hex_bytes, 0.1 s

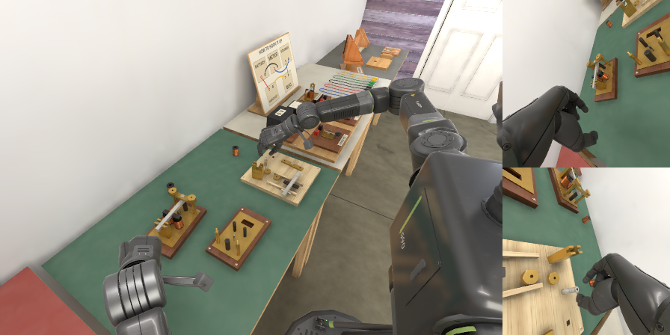R 61 631 796, -17 94 30, -97 -10 -23, 12, tips 15 28 124, 15 66 126, 6 43 75, -10 40 66, -21 39 59. L -224 550 283, -32 94 9, 15 14 -98, 25, tips 15 -19 124, 15 -74 125, 6 -44 75, -10 -40 66, -21 -39 60. Base. Camera 713, 0 66 75, 100 0 0

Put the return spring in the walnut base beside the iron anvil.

8207FA850800800800E1F80180F800800800800800800800800800800800800800800800800800800800BDA800800800800800800800800800800800800800800800800800800
